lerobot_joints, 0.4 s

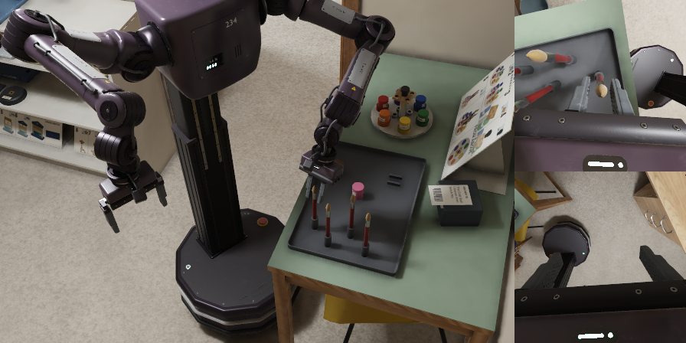R joints -10 132 8 106 -71 37 119, 425 -421 429, 0 0 -100, 0 -100 0, 110. L joints 61 40 -83 103 -65 -18 69, 440 65 146, 8 -29 -95, -96 -28 0, 28. Torso joints 914. Base. Camera 1310 -626 1447, -59 35 -73, 57 82 -8
{"right_j1.pos": -10.5, "right_j2.pos": 131.7, "right_j3.pos": 7.7, "right_j4.pos": 105.6, "right_j5.pos": -71.2, "right_j6.pos": 37.4, "right_j7.pos": 118.9, "right_grip.pos": 100, "left_j1.pos": 61.3, "left_j2.pos": 40.2, "left_j3.pos": -82.5, "left_j4.pos": 102.7, "left_j5.pos": -65.0, "left_j6.pos": -18.4, "left_j7.pos": 69.3, "left_grip.pos": 26, "t1.pos": 914.0, "forward.pos": 0.0, "left.pos": 0.0, "turn_left.pos": 0.0}

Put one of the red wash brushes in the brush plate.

{"right_j1.pos": -10.5, "right_j2.pos": 131.7, "right_j3.pos": 7.8, "right_j4.pos": 105.5, "right_j5.pos": -71.2, "right_j6.pos": 37.4, "right_j7.pos": 118.9, "right_grip.pos": 100, "left_j1.pos": 61.3, "left_j2.pos": 40.1, "left_j3.pos": -82.5, "left_j4.pos": 102.7, "left_j5.pos": -65.0, "left_j6.pos": -18.4, "left_j7.pos": 69.4, "left_grip.pos": 21, "t1.pos": 914.0, "forward.pos": 0.0, "left.pos": 0.0, "turn_left.pos": 0.0}
